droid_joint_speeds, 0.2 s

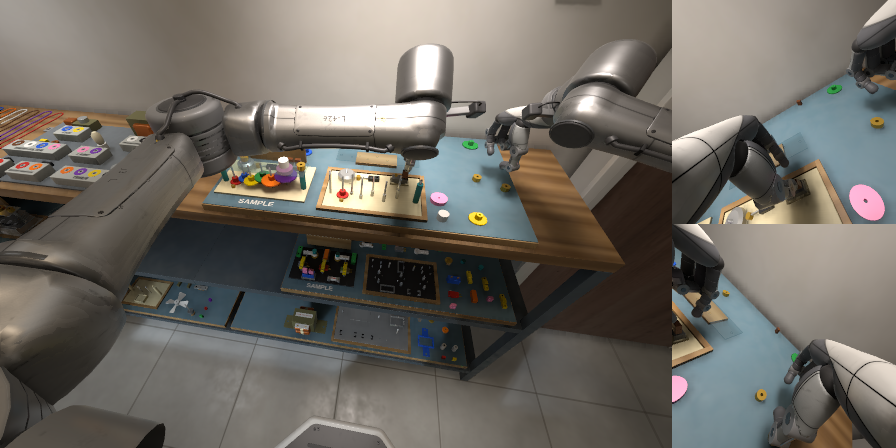R joints 68 68 -59 112 65 -67 48, 697 -253 945, 0 0 -100, 97 26 0, 21, tips 15 24 122, 17 77 123, 7 47 80, -11 44 71. L joints 83 28 -68 103 49 -95 94, 669 -63 944, 2 -6 -100, -100 -10 -1, 10, tips 16 -32 134, 17 -69 136, 7 -47 74, -11 -43 69. Torso joints 598. Base. Camera 134 11 1296, 67 11 -74, 16 -99 0

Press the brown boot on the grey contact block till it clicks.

[-0.02, 0.00, 0.00, 0.01, -0.02, 0.01, 0.01, 0.83, 0.000, 0.000, 0.000, -0.001, -0.004, 0.000, 0.000, 0.000, 0.000, 0.000, 0.000, 0.000, -0.03, -0.01, -0.02, -0.09, -0.04, 0.07, -0.06, 0.91, 0.000, 0.000, 0.000, 0.000, 0.000, 0.000, -0.005, -0.001, 0.014, 0.000, 0.000, 0.000, 0.000, 0.000, 0.000, 0.00]
